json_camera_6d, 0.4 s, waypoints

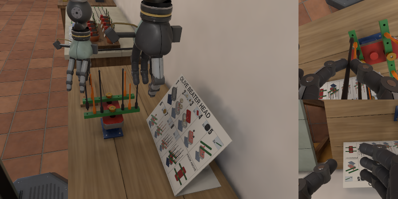R -1 -37 507, -8 80 60, -30 -59 75, 34, tips 0 -26 145, 23 25 147, 0 26 147, -23 25 147. L -239 -79 803, -9 85 52, 12 -51 85, 1, tips 0 11 145, 23 -78 145, 0 -8 146, -23 -78 145. Base. Camera 746, 8 -80 -59
{"right": {"position": [-0.001, -0.037, 0.507], "rotation": [-0.951, 0.114, -0.288, -0.298, -0.591, 0.750], "gripper": 0.034, "thumb": [0.000, -0.026, 0.145], "index": [0.023, 0.025, 0.147], "middle": [0.000, 0.026, 0.147], "ring": [-0.023, 0.025, 0.147]}, "left": {"position": [-0.239, -0.079, 0.803], "rotation": [-0.988, -0.141, 0.057, 0.122, -0.507, 0.853], "gripper": 0.001, "thumb": [0.000, 0.011, 0.145], "index": [0.023, -0.078, 0.145], "middle": [0.000, -0.008, 0.146], "ring": [-0.023, -0.078, 0.145]}, "base": [0.000, 0.000, 0.000]}

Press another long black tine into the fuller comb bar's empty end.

{"right": {"position": [-0.001, -0.037, 0.506], "rotation": [-0.951, 0.113, -0.288, -0.298, -0.590, 0.751], "gripper": 0.034, "thumb": [0.000, -0.026, 0.145], "index": [0.023, 0.026, 0.147], "middle": [0.000, 0.026, 0.147], "ring": [-0.023, 0.024, 0.147]}, "left": {"position": [-0.242, -0.076, 0.806], "rotation": [-0.987, -0.146, 0.063, 0.130, -0.509, 0.851], "gripper": 0.000, "thumb": [0.000, 0.005, 0.142], "index": [0.023, -0.078, 0.145], "middle": [0.000, 0.003, 0.142], "ring": [-0.023, -0.078, 0.145]}, "base": [0.000, 0.000, 0.000]}
